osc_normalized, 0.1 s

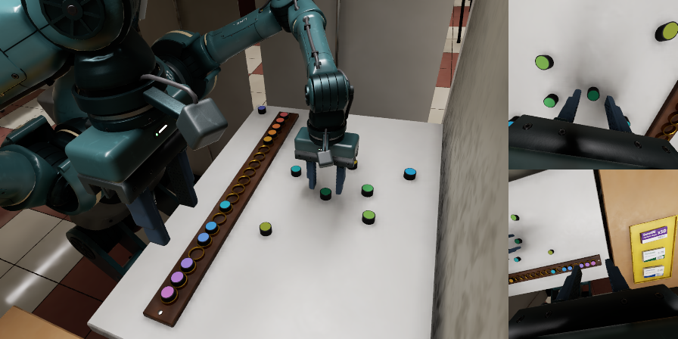R 400 -311 280, 0 0 -100, 0 -100 0, 44. L 471 31 36, 0 -1 -100, -100 0 0, 44. Base. Camera 607 -492 532, -38 67 -63, 91 40 -12

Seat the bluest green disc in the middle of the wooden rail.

[0.000, 0.000, 0.000, 0.000, 0.000, 0.000, 0.21, 0.000, 0.001, -0.029, 0.000, 0.000, 0.000, 0.27, 0.000, 0.000, 0.000]
